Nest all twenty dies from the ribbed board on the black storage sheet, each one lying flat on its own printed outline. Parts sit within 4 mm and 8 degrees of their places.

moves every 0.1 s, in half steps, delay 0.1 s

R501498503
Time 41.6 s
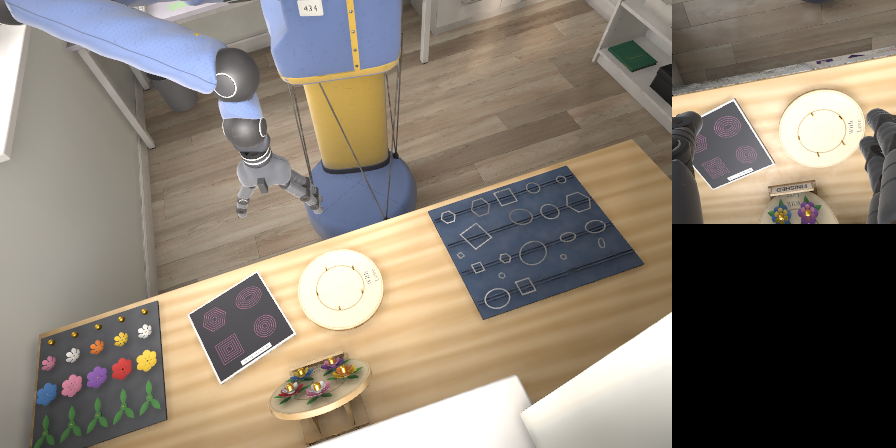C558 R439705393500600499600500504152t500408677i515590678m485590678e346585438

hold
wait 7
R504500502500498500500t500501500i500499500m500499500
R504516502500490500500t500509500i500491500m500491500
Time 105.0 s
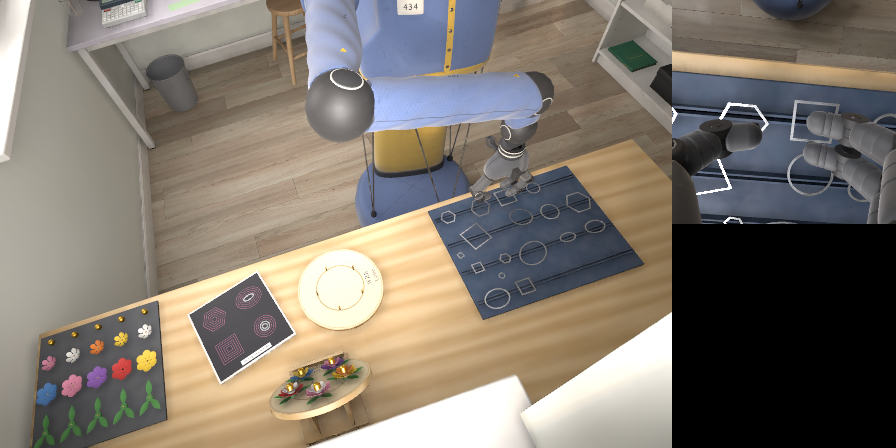C558 R584755426500600501594500535037t500469659i515529660m485529660e493628391

R591506536498478499500
R577508529498480499500
R559510524500486500500
R537514514501494498500
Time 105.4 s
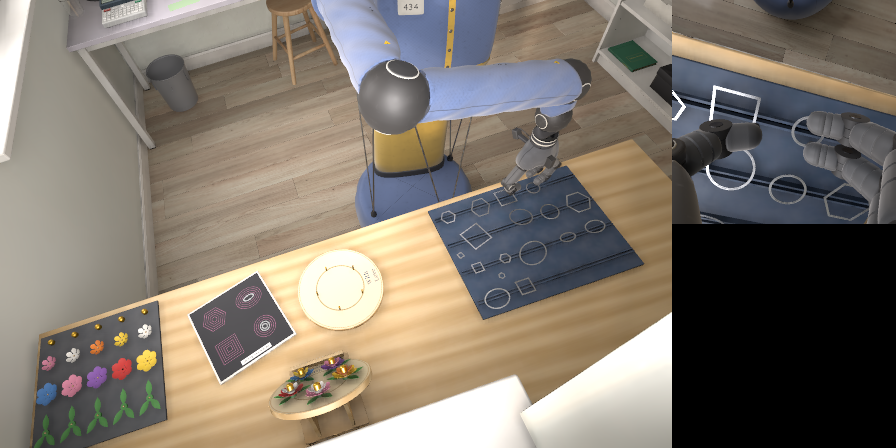C558 R602757432500600500587500549037t500469659i515529660m485529660e511631394

R520516509
R505510504
hold
hold
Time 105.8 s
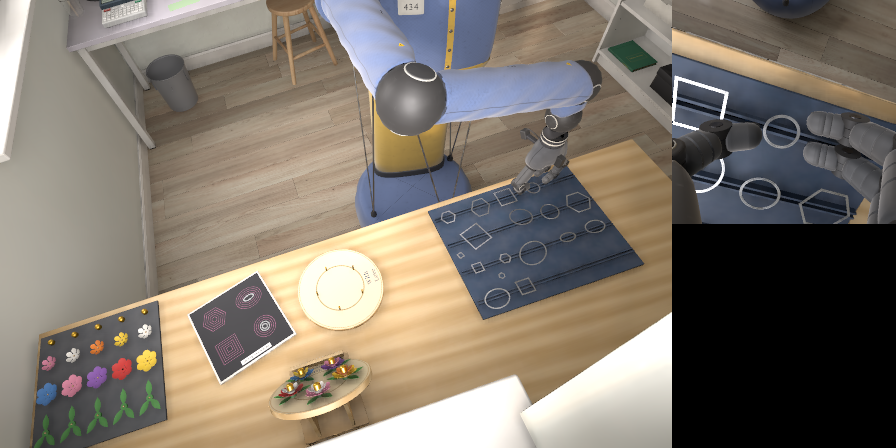C558 R606760434500600501586499551037t500469659i515529660m485529660e513633395

hold
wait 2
R499500502
hold
hold
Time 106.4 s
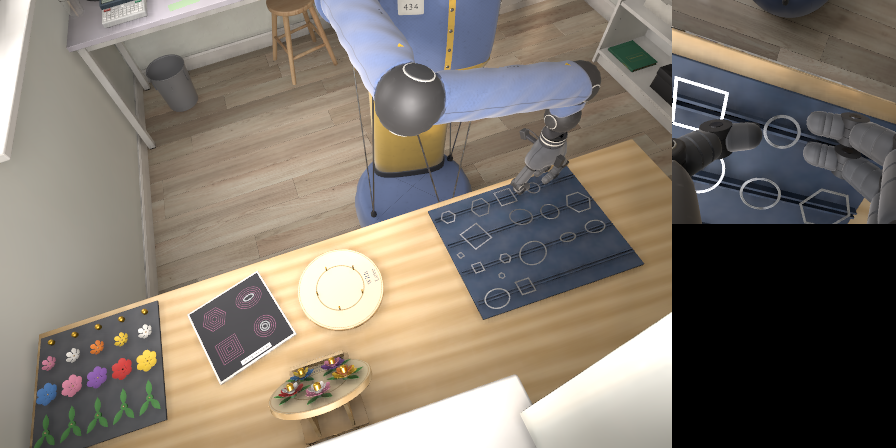C558 R606760434501600501586499551037t500469659i515529660m485529660e513633394

R499498502
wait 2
R501506503e505498502
R501512503e505504502
R501512503
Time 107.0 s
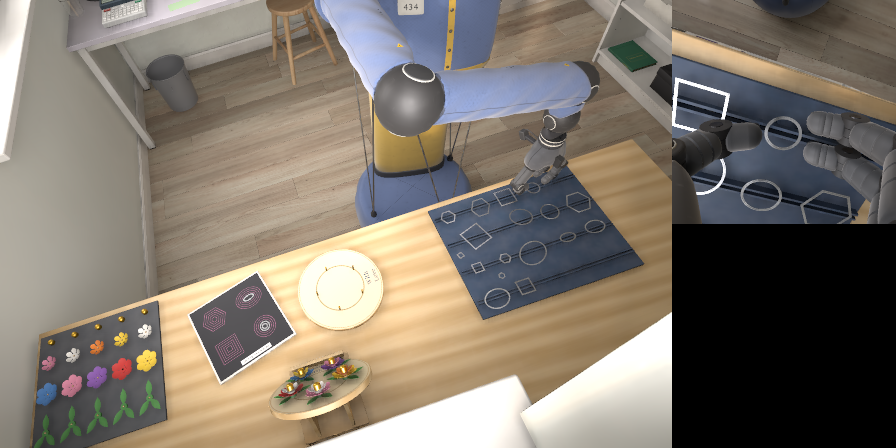C558 R605761434500600501586499551037t500469659i515529660m485529660e514633395

R501508503
R501504503
hold
hold
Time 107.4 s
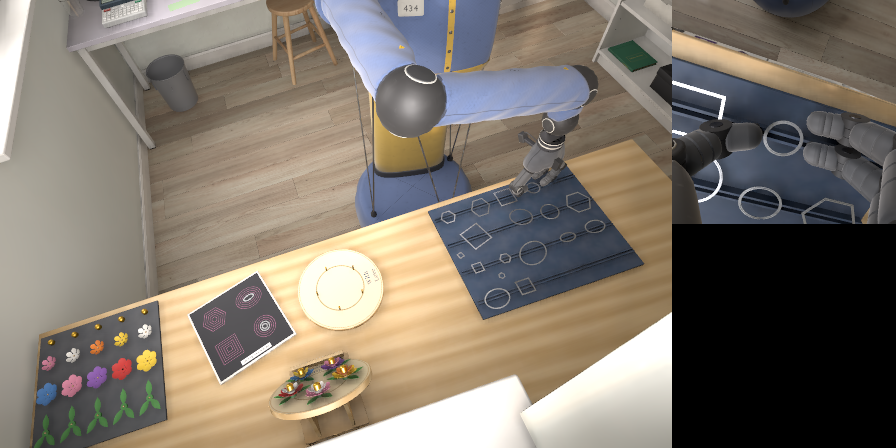C558 R605763434501600501586499551037t500470659i515529660m485529660e514634395

Rt500506500i500495500m500495500
hold
Ri500495500
Rt500499500i500500499m500501500
Rt500500499i500500499m500499499
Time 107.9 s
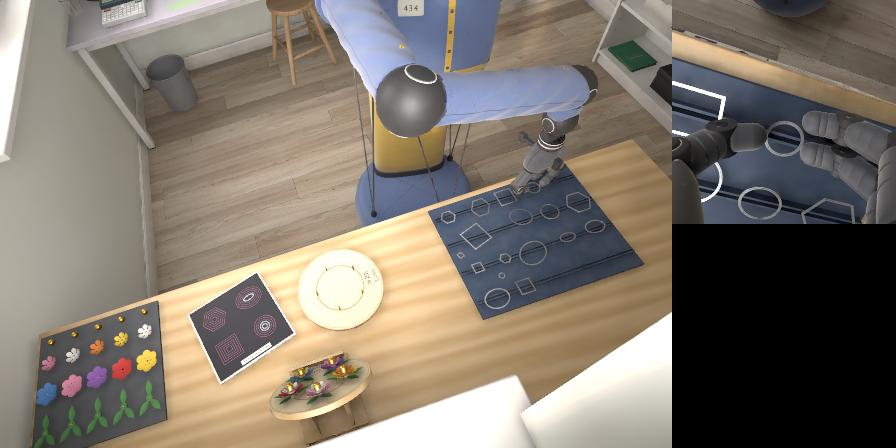C558 R605763434501600501586499551029t500474659i515524660m485526660e514634395

Rt500501499
Ri500499500m500499500
hold
R499494502
R499486502m500498500
R501484503
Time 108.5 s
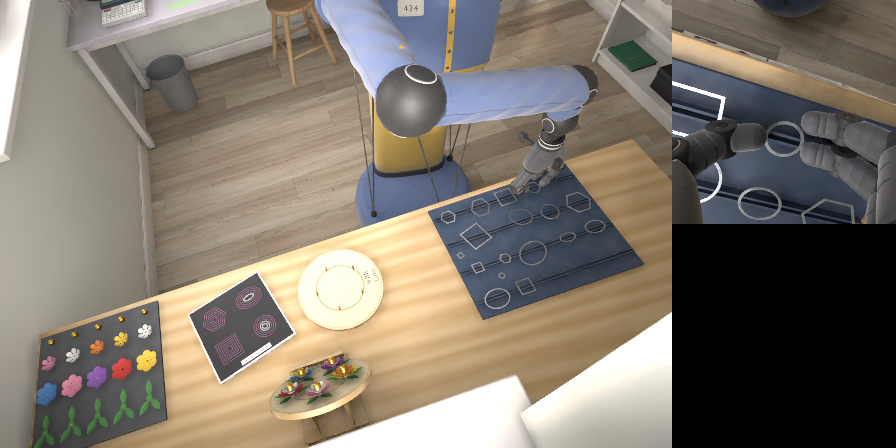C558 R605763434501600501586499551029t500474658i515524659m485526660e514634395

R501490503
hold
hold
R495488498
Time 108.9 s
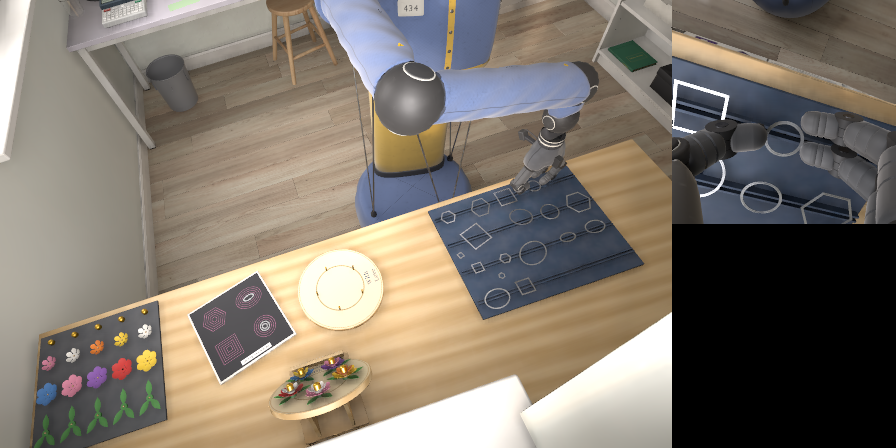C558 R605761434501600501586499551028t500474658i515524659m485526660e513633395

R482478492
R453474477
R428480466
R408486455e399480486
